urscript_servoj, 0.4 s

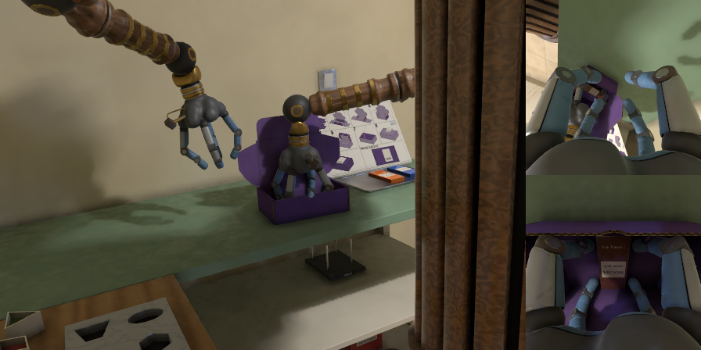R joints 14 63 -94 81 62 -81 24, 663 70 874, 2 0 -100, 69 72 2, 98, tips 0 -59 179, 59 0 178, 1 59 178, -59 0 178. L joints 60 94 -109 103 101 -62 -61, 657 309 1047, 0 -24 -97, 16 96 -24, 65, tips 0 42 179, 42 0 179, 0 -42 179, -42 0 178. Torso joints 465. Base. Camera -524 498 1299, 94 -25 -25, -28 -96 -9
servoj([0.2519, 1.0927, -1.6452, 1.4149, 1.0788, -1.4215, 0.4144]) # right
rq_move(127) # right
set_thumb([0.000, -0.059, 0.179]) # right
set_index([0.059, 0.000, 0.178]) # right
set_middle([0.001, 0.059, 0.178]) # right
set_ring([-0.059, 0.000, 0.178]) # right
servoj([1.0494, 1.6422, -1.8983, 1.8063, 1.7632, -1.0753, -1.0693]) # left
rq_move(171) # left
set_thumb([0.000, 0.042, 0.179]) # left
set_index([0.042, 0.000, 0.179]) # left
set_middle([0.000, -0.042, 0.179]) # left
set_ring([-0.042, 0.000, 0.178]) # left
set_torso([0.465])
set_base([0.000, 0.000, 0.0000])

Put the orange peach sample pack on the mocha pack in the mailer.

servoj([0.2630, 1.1097, -1.6319, 1.4633, 1.0779, -1.4548, 0.4395]) # right
set_index([0.060, 0.000, 0.178]) # right
set_ring([-0.059, 0.001, 0.179]) # right
rq_move(170) # left
set_base([0.000, 0.000, -0.0003])
